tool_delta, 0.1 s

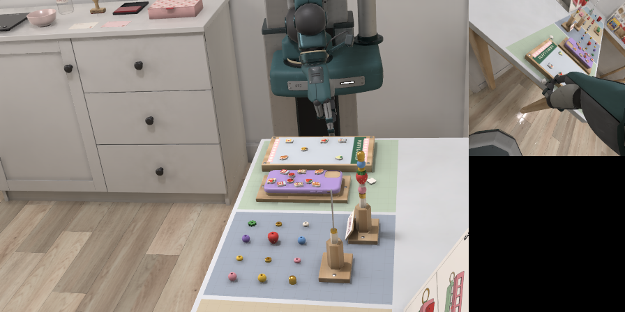R 138 708 1492, 12 97 23, -18 25 -95, 0, tips 32 79 94, 29 110 121, 6 40 64. Camera 733, -6 46 88, 99 12 0

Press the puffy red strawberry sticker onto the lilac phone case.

R497497501500500500500t500500500i500500499m500499500
